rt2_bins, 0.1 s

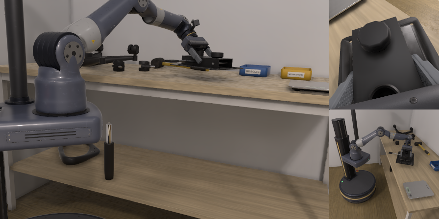R 655 208 881, 27 -71 -65, -93 -36 1, 90. Camera 1 -962 956, 37 91 -21, 93 -37 3

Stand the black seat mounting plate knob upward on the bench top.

0 131 132 120 128 128 125 69
